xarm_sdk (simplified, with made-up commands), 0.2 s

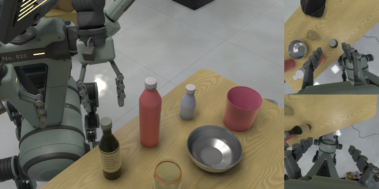R 481 10 1053, 0 0 -100, 0 -100 0, 116. L 423 218 1035, 40 1 -92, 0 -100 -1, 70. Camera 968 192 1573, -71 16 -69, 22 97 0
right.set_servo_cartesian([481.4, 9.7, 1052.7, 180.0, 0.0, -0.1])
right.set_gripper_position(850)
left.set_servo_cartesian([423.5, 218.3, 1035.3, -179.4, -23.3, 0.0])
left.set_gripper_position(515)

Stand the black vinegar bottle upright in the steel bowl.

right.set_servo_cartesian([481.3, 10.0, 1052.9, 180.0, 0.0, 0.0])
left.set_servo_cartesian([426.9, 215.4, 1033.3, -180.0, -23.6, 0.1])
